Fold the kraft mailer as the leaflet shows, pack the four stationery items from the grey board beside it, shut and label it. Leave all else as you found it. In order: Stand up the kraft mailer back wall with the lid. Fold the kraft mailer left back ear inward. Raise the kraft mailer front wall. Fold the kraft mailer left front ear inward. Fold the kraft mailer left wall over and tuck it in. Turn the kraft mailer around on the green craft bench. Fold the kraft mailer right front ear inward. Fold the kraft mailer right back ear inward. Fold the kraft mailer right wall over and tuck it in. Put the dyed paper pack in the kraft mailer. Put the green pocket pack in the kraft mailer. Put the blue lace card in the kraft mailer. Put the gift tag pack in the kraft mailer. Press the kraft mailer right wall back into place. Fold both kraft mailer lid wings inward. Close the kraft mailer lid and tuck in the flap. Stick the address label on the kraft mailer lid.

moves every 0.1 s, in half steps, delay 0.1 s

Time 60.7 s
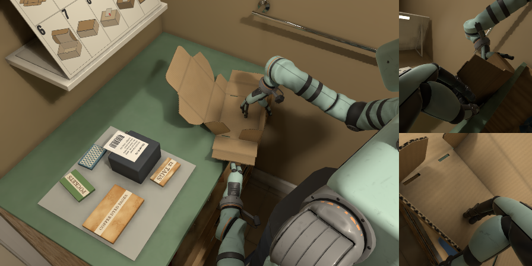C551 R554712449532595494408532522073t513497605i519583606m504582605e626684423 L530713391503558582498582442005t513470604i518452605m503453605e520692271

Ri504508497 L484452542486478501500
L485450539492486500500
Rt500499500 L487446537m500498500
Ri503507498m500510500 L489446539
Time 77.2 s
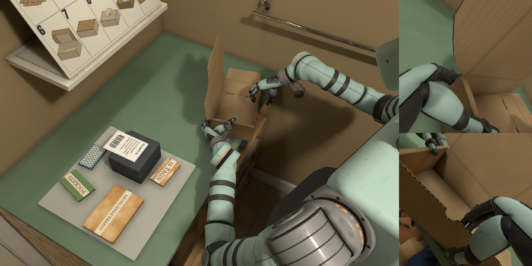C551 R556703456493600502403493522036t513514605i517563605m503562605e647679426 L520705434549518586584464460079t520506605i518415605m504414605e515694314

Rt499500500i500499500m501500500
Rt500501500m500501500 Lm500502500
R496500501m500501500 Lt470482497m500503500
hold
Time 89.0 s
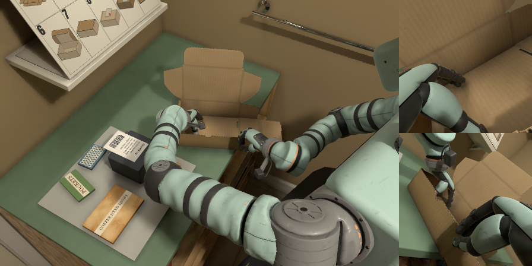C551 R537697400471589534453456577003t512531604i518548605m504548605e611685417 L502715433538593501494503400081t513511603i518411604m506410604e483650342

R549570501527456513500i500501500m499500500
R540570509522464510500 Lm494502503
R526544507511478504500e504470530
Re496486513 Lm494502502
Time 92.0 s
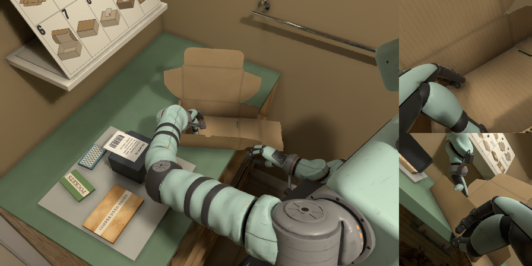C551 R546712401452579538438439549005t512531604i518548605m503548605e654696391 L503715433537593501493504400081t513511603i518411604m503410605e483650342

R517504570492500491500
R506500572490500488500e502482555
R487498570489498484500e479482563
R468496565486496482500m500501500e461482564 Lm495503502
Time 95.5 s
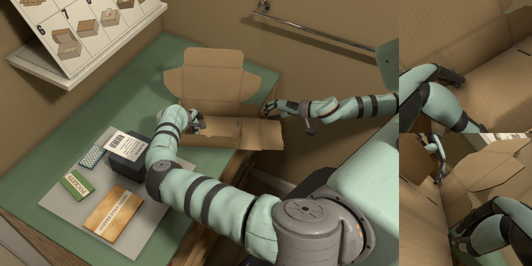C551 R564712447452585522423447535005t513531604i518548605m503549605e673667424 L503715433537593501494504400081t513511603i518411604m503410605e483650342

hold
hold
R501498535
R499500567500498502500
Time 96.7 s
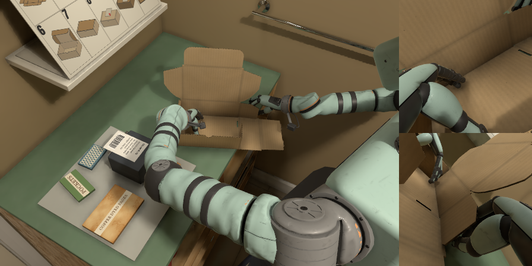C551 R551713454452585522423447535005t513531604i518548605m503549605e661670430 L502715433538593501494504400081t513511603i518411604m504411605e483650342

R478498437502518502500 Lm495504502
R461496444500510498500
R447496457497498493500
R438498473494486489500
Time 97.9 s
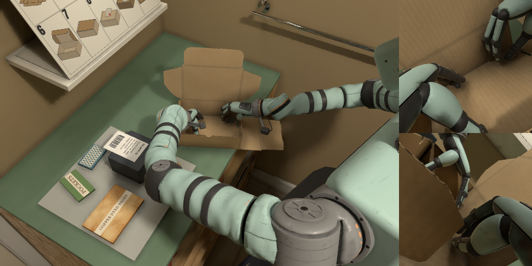C551 R526713443458590515416456531005t513531604i518548605m503548605e637671436 L503715433537593501494504400081t513511603i518411604m504410605e483650341

hold
R506498497
R532498476500506502500m500500501
R559498456503514507500
R576498469507526513500
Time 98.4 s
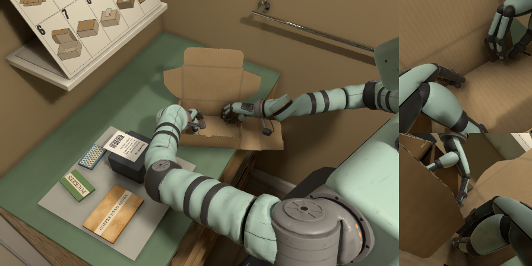C551 R529713441458589516416455532005t513531604i518548605m503549605e640673434 L503715433538593501493504400081t513511603i518411604m504410605e483650341

R576500492507532515500
R547502503506522511500m500500499
R515502501 Lm495506501
hold
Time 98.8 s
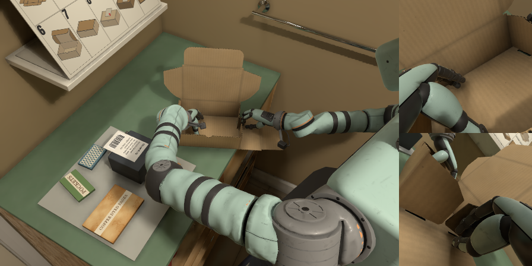C551 R543713437454584527428446544005t513531604i518548605m503548606e654683419 L503715433537593501494504400081t513511603i518411604m503410605e483650342

R500500502500502500500
R500498502e499498504
hold
hold
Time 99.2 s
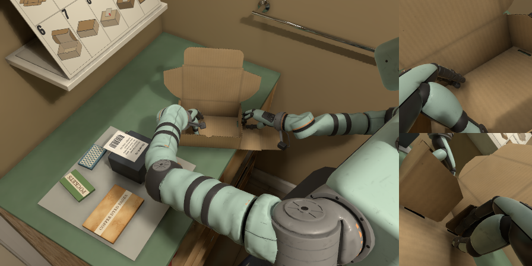C551 R544713437454584528429446545005t513531604i518548605m503548605e654683419 L503715433537593501493504400081t513511603i518411604m503410604e483650342

R542490494504486509500
R583482488506474519500 Lm495505503
R599480483506468523500
R597484484506466523500
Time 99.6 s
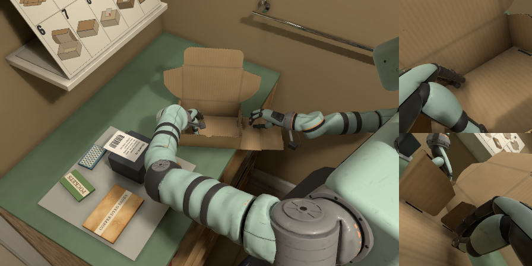C551 R549712436448581527429442539005t513531604i518548605m503548605e666679417 L503715433538593501493504400081t513511603i518411604m504410604e483650342

R594506482508466523500
R592530482508466523500
R597542484506468521500
R591546487506470521500
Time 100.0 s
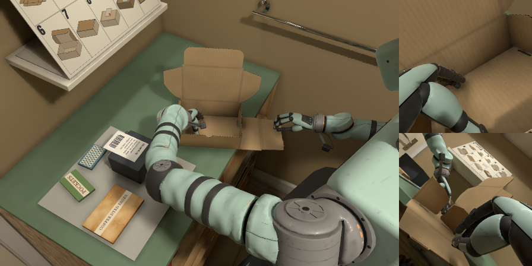C551 R570710432430570516432428517005t513531604i518548605m503548605e681681392 L503715433537593501494504400081t513511603i518411604m503410605e483650342

R562564492503482516500
R528582499 Lm496507502
R486576503
R450556504
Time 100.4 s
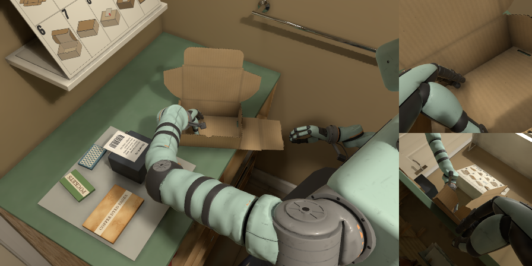C551 R586725429420559505441420504005t513531604i518548605m503548605e679686382 L503715433537593501494504400081t513511603i518411604m503410605e483650342

R436530504
R442506505502500498500
R466498502 Lm496506501
R488496500
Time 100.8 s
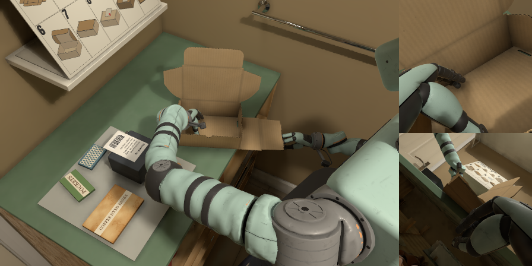C551 R574733430420559505441420503005t513531604i518548605m503548605e668691385 L503715433537593501494504400081t513511603i518411604m503410605e483650342

R498498500
hold
hold
Re486510480 Lm496506503
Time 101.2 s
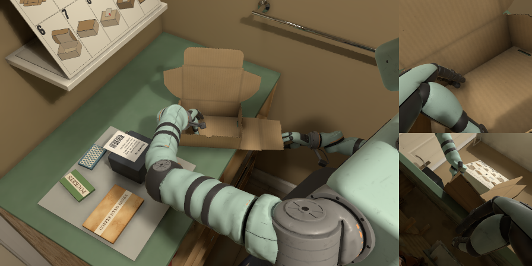C551 R573733430420560505440420503005t513531604i518548605m503548605e668692386 L503715433537593501494504400081t513511603i518411604m503410604e483650342

Re472518463
Re465520458
R498498500e462518458 Lm496507502
Re462516462
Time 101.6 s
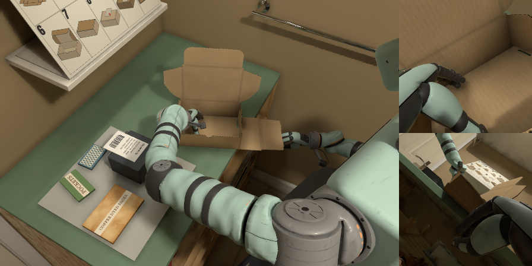C551 R573733430420560505440420503005t513531604i518548605m503548605e663695379 L503715433537593501494504400081t513511603i518411604m503410605e483650342

hold
hold
hold
R500468500498500500500
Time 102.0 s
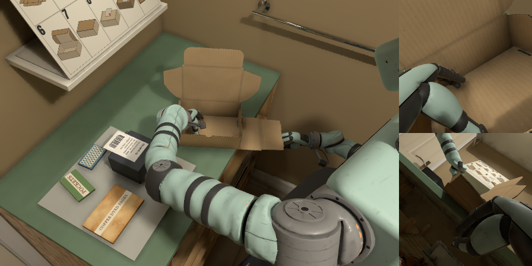C551 R573733430420560505440420503005t513531604i518548605m503548605e658697375 L503715433537593501494504400081t513511603i518411604m503410605e483650342

R500436500e518492486
R496426499500500498500
R488426500499500496500
R478432502499500494500 Lm496507503
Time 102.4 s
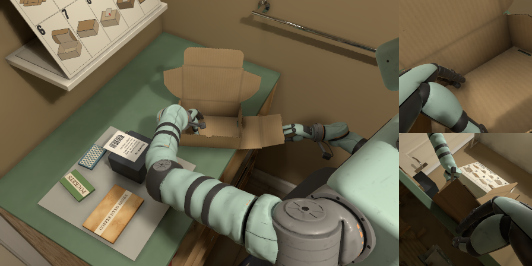C551 R572720430421561505439421504005t513531604i518548605m503548605e662695373 L503715433537593501494504400081t513511603i518411604m503410605e483650342

R472436501499500494500t500496500i500504500m500504500
R470440502t500491500i500508500m500510500
R468442504500500502500t500497500i500503500m500506501
R466442502t500494500i500506500m500510500e488506521
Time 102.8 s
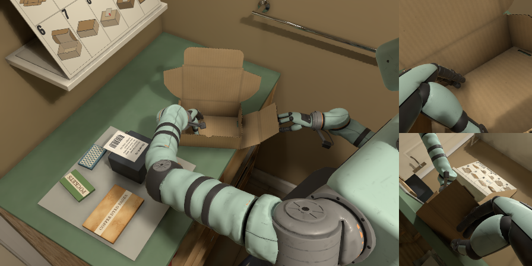C551 R567707430423564505436423505015t513525604i518553605m503553605e665694377 L503715433537593501494504400081t513511603i518411604m503410606e483650342

R462444503500498500500t500497500i500503500m500507500e484506525 Lm496507502
R456452504499500496500t500491500i500508500m500512499
R448460504500500492500t500487500i500512500m500517499
R443468503500500488500t500484500i500516500m500522498
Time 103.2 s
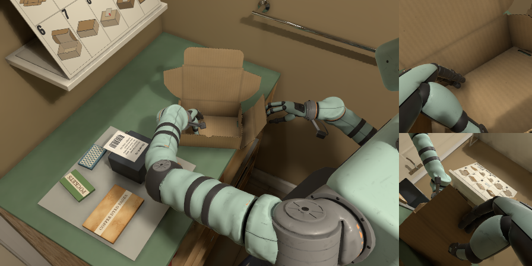C551 R558696431424565504435424504029t513519604i518560605m503563604e661695383 L503715433537593501494504400081t513511603i518411604m503410606e483650342

R440474503499500486500t500483500i500517500m501524497
R436482504499500486500i500511500m501519498 Lm496507501
R434492505499500486500
R436502504498500480500m500504500
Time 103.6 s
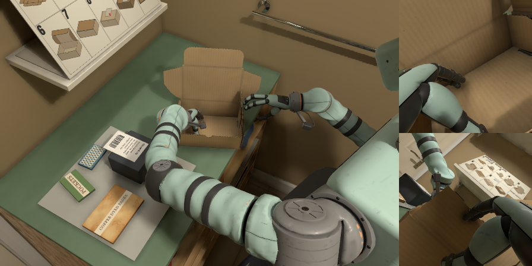C551 R545692432431573504428431504069t513502604i518578605m504589602e652696393 L503715433537593501494504400081t513511603i518411604m503410605e483650342

R438512504499500472500m499500501
R451524501499500464500m499497502
R469534500498500456500m499491502
R488542500497500452500m500490502 Lm496507503
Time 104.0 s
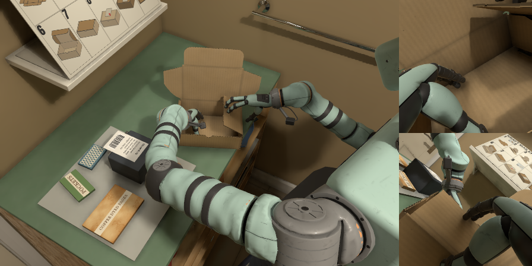C551 R534696432450586502414450505071t513500604i518579605m503589604e639695402 L503715433537593501494504400081t513511603i518411604m504410605e483650342

R504548501498500449500m500492501
R516542499498500449500m500495501e486466566
R520532498497500452500t500504500i500496500e491452579
R513524502497500462500t500506501i500495501e486454566 Lm495507502
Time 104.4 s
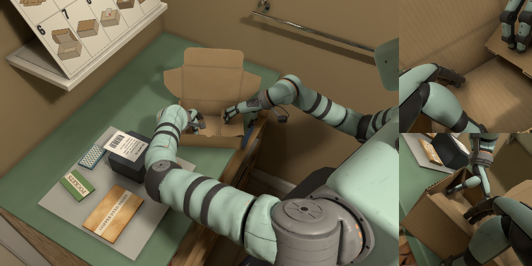C551 R536706432485599501401485506068t513500604i518581605m503581605e633690415 L503715433538593501494504400081t513511603i518411604m504410605e483650342

R501518506497500476500t500508501i500494501e482468542
R497510505500500488500t500508500i500494501m500497500
R498504502t500505500
Rt500504500i500495500m500497500
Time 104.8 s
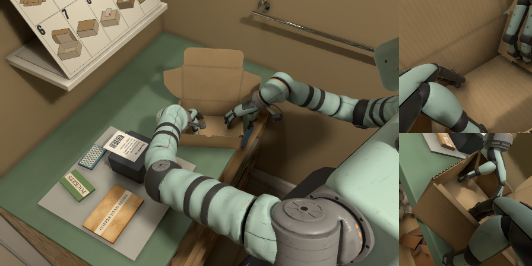C551 R537710432500600500400500506056t513509605i518576606m503578605e631683425 L503715433538593501494504400081t513511603i518411604m504410605e483650342

Rt500504500i499494500m500496500
hold
Rt500503500i500494500m500496500 Lm495507502
Rt500503500i500493500m500496500
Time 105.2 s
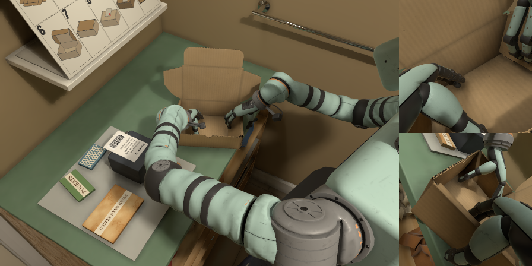C551 R537710432500600500400500506049t513513605i518574606m503575605e630683425 L503715433538593501494504400081t513511603i518411604m504410605e483650342

Rt500504499
Ri500493499m500496499
Rt500503499i500493499m500496499 Lm494507502
Rt500503500i500493500m500496500
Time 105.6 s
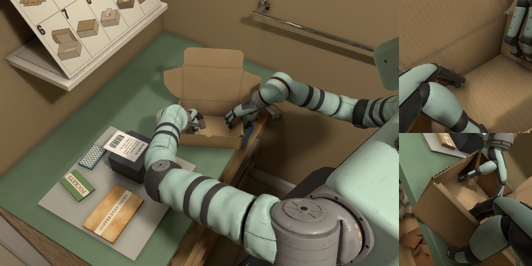C551 R537710433500600500400500506041t513517604i518570605m503571605e630683425 L503715433538593501493504400081t513511603i518411604m504410605e483650342

R500500500t500503500i499494500m500496500
Rt500503500i499494500
Rt500503500i500494500m500496500
Ri500493500
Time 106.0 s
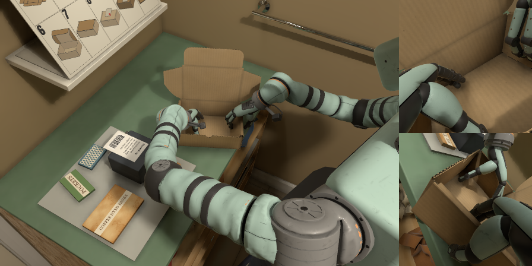C551 R537710432500600500400500506034t513520604i518567605m503568605e630683425 L503715433538593501493504400081t513511603i518411604m503410605e483650342

Rt500503499i500494499m500497500
Rt500504499i500493499m500496500
Rt500505499i500492499m500496500
Rt500505499m500496499
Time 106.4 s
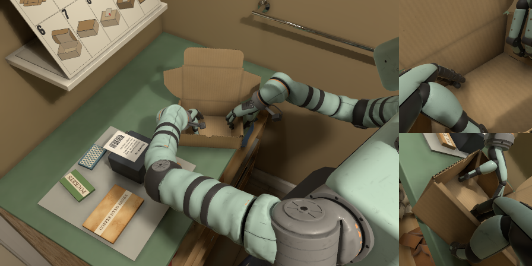C551 R537710432500600500400500506027t513524603i518563605m503564605e630683425 L503715433538593501493504400081t513511603i518411604m503410605e483650342

Rt500505499i500492499m500496499
R502498500t500505499i499492498m500496499
Rt501505499i499491498m500496499
Rt501506499i499490498m500495500
R502500500t501507498i500489498m500495499
Rt501508498i500488498m500494499
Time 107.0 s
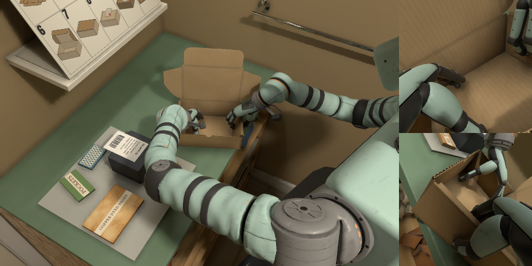C551 R537710432500600500400500506018t513529603i517560605m503561605e630683425 L503715433538593501493504400081t513511603i518411604m503410605e483650342

Rt501510497i500487497
R502502500t501511496m500494498
Ri499486496m500494498
Rt501512495m500493498
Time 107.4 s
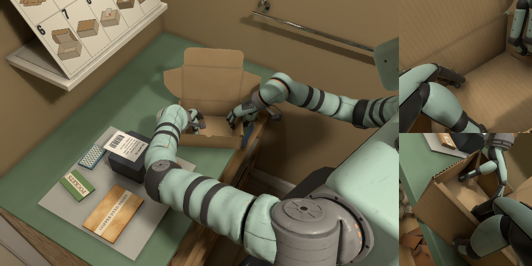C551 R537710432500600500400500506017t513530603i518559605m503560605e630683424 L503715433538593501493504400081t513511603i518411604m503410605e483650342

Rt501513495i500485496
R502504502t502514494m501493498
Rt502515494i500485495
hold
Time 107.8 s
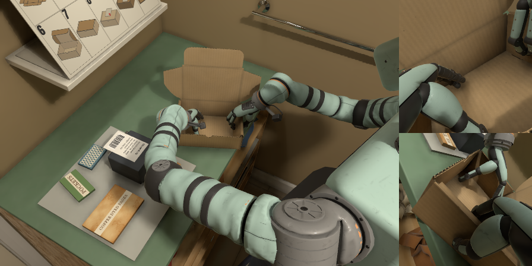C551 R537710432500600500400500506016t513530602i518558605m503559605e630683424 L503715433538593501493504400081t513511603i518411604m503410605e483650342

Rt502516493i499484495m500493498
Rt502517493i499484495m500493498
R500502500t502519492i499483495m500492498
Rt502520491
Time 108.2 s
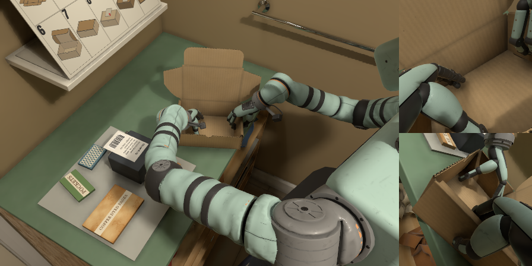C551 R537711433500600500400500506013t513531602i518556605m504557604e631683424 L503715433538593501493504400081t513511603i518411604m503410605e483650342

Rt502521490i499483494m500493498
Rt502522489m500494498 Lm496508503
Ri499486494
Rt503523488i499485494m500494498
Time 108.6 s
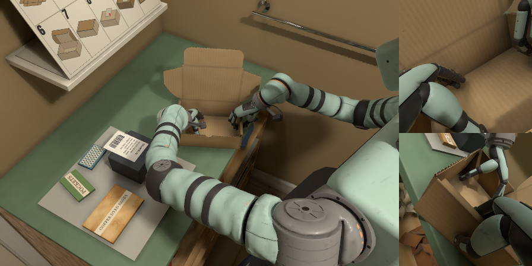C551 R537711432500600500400500507004t513534601i518550604m504552603e631683424 L503715433537593501494504400081t513511603i518411604m503410606e483650342

Rt503524488i499484494
Lm496507502
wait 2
Rt503523488i498485494 L498508490m497507501
Rt503522489i498486494 L495500485
L493492485492498500500
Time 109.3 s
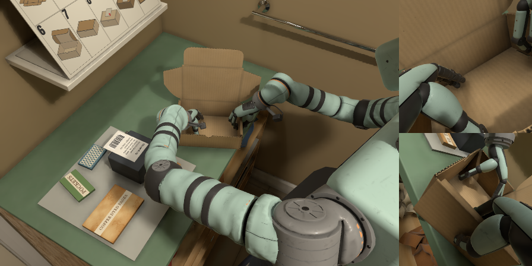C551 R537711433500600500400500506004t513535602i517550604m503551603e631683424 L502714432537593500493503400081t513511603i518411604m502408605e483650341

R498498500500498500500t503521489 L495486485494496499500m498509501
R501496506500492500500 L501488485496490499500
R504498511500484500500 L506490489498484500500m502499500
R507498517500478500500t503520490 L510494488498480500500m503494499
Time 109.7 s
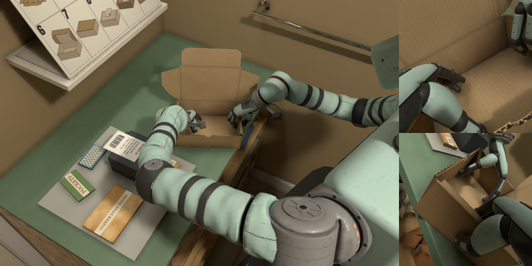C551 R537711434500600500400500502004t513535602i516551604m503552604e631683425 L502713430538593500499501400081t513510604i518411604m500417606e479646339

R508498519500476500500 L512496488498476500500m503494499
R504498522500472500500 L513498485498472500500
R503498524500470500500 L515498481498470500500t500502499e493458507
R501498524500468500500 L519498480500468498500m500499500e493504483
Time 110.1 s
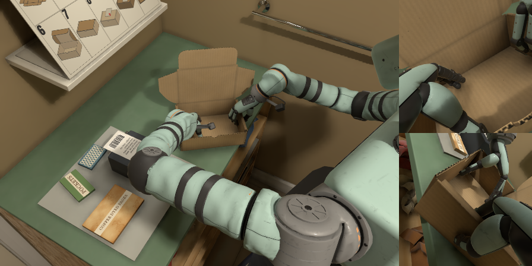C551 R538711438501600500401501485004t513535602i516551604m503552603e631679429 L503713428536593506516500401081t513509604i518411604m503411606e477637339

R497498525500464500500 L519498480500464498500e494544467
R492498522500464500500 L514498479500462500500e497554464
R489498518500464500500t502520490i501487495 L514498479502462502500t499502499e501550471
R487498515500464500500 L514498479502464500500e504544477
